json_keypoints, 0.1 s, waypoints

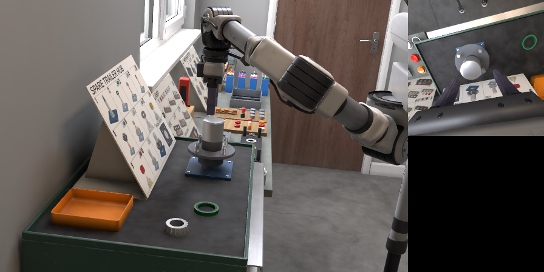R 684 -75 189, 0 0 -100, -1 100 0, 76. Base. Camera 582 1266 567, 8 -94 -33, -99 -11 7
{"arm": {"points": [684.5, -75.4, 308.7, 684.5, -123.1, 188.6, 683.4, -27.1, 188.8]}, "base": [0.0, 0.0, 0.000]}

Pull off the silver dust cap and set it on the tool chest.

{"arm": {"points": [684.2, -76.5, 305.5, 684.2, -124.6, 185.6, 684.3, -28.6, 185.5]}, "base": [0.4, -0.1, 0.000]}
